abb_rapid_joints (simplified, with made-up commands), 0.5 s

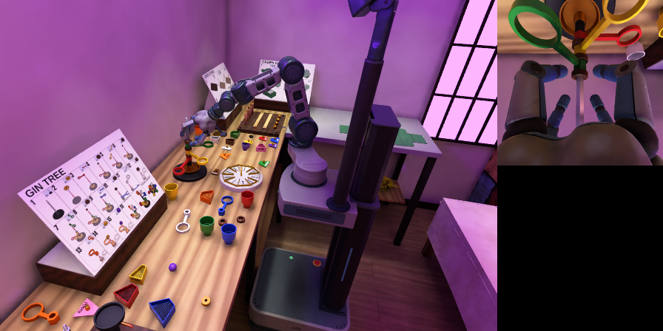R joints 68 -89 11 114 14 12 -33, 626 -49 208, 69 0 -72, 50 71 49, 66, tips 0 -43 157, 43 0 157, 0 42 157, -42 0 157. Torso joints 591. Base. Camera 90 1104 802, 18 -84 -51, -97 -24 4
MoveAbsJ [68.2,-89.2,11.4,114.2,14.5,12.0,-32.9], v10, fine, tool0;
g_MoveTo 65.6;
Set_thumb [0.0,-42.5,157.5];
Set_index [43.2,0.0,157.4];
Set_middle [0.0,42.1,157.2];
Set_ring [-42.2,0.0,157.2];
Set_torso [591.2];
Set_base [0.0,0.0,0.0];

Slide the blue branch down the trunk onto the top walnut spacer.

MoveAbsJ [66.8,-101.2,-4.0,124.6,20.5,29.0,-44.3], v300, fine, tool0;
Set_thumb [0.0,-42.7,157.5];
Set_index [43.0,0.0,157.5];
Set_middle [0.0,42.2,157.1];
Set_ring [-42.3,0.0,157.1];
Set_base [0.1,0.0,0.0];
